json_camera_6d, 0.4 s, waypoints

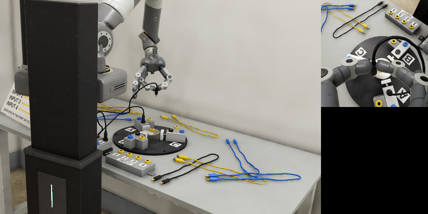R -18 -75 1633, 12 88 -46, -99 8 -12, 5, tips 0 -16 158, 30 94 176, 0 12 161, -30 94 177. Base. Camera 636, 6 -95 -30
{"arm": {"position": [-0.018, -0.075, 1.633], "rotation": [0.068, -0.468, -0.881, -0.990, 0.078, -0.118], "gripper": 0.005, "thumb": [0.000, -0.016, 0.158], "index": [0.030, 0.094, 0.176], "middle": [0.000, 0.012, 0.161], "ring": [-0.030, 0.094, 0.177]}, "base": [0.000, 0.000, 0.000]}

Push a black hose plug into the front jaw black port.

{"arm": {"position": [-0.028, -0.046, 1.569], "rotation": [0.221, -0.708, -0.671, -0.875, 0.161, -0.458], "gripper": 0.000, "thumb": [0.000, 0.001, 0.147], "index": [0.030, 0.094, 0.176], "middle": [0.000, -0.015, 0.141], "ring": [-0.030, 0.095, 0.176]}, "base": [0.000, 0.000, 0.000]}
